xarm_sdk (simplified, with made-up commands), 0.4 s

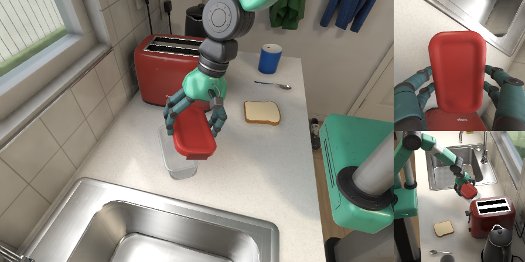R 25 508 118, -20 24 -95, -43 85 31, 92, tips 18 -56 147, 18 53 147, -18 53 147, -18 -55 147. Camera -337 397 502, 66 18 -73, 25 -97 -1
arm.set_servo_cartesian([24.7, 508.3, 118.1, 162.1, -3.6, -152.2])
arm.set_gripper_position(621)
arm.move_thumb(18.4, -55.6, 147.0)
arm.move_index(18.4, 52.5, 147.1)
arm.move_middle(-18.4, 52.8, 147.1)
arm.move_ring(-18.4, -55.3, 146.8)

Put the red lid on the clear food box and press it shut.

arm.set_servo_cartesian([21.2, 530.1, 114.0, 159.9, -3.5, -149.6])
arm.set_gripper_position(522)
arm.move_thumb(18.4, -43.4, 147.4)
arm.move_index(18.4, 31.7, 146.9)
arm.move_middle(-18.4, 31.9, 146.8)
arm.move_ring(-18.4, -32.6, 146.7)
